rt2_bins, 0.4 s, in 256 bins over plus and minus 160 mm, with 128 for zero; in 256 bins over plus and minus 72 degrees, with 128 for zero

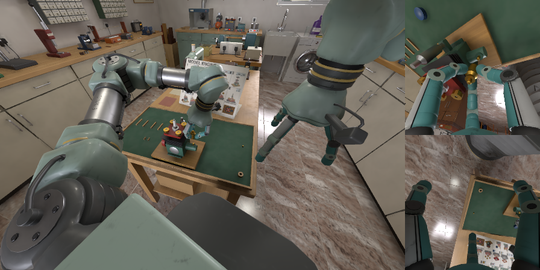R 383 -4 292, 0 0 -100, 0 100 0, 142, tips 0 -82 147, 71 41 147, -71 41 147. L 408 297 147, -7 28 -96, 25 -92 -29, 18, tips 0 16 146, 15 -9 146, -15 -8 147. Base. Head 33 44. Camera 94 46 534, 60 39 -70, 55 -84 0

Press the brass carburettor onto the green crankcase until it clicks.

0 128 128 128 128 128 128 0 128 128 128 128 128 128 128 128 128 128 128 122 126 126 128 251 128 128 128 128 128 128 128 128 128 128 128 128 128 128
